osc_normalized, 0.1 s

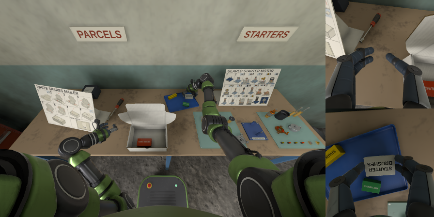R 777 -229 898, 29 2 -96, 6 -100 0, 64, tips 0 -41 145, 12 41 146, -12 40 146. L 431 329 985, 78 4 -63, 3 -100 -2, 27, tips 0 23 145, 12 -21 146, -12 -22 146. Base. Head 0 53. Camera 109 0 1589, 60 0 -80, 0 -100 0

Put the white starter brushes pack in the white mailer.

[0.000, -0.001, 0.046, 0.000, 0.000, 0.000, 0.22, 0.000, 0.000, 0.000, 0.000, 0.000, 0.000, 0.000, 0.000, 0.000, 0.000, 0.000, 0.000, 0.000, 0.000, 0.000, 0.57, 0.000, 0.000, 0.000, 0.000, 0.000, 0.000, 0.000, 0.000, 0.000, 0.000, 0.000, 0.000, 0.000, 0.000]
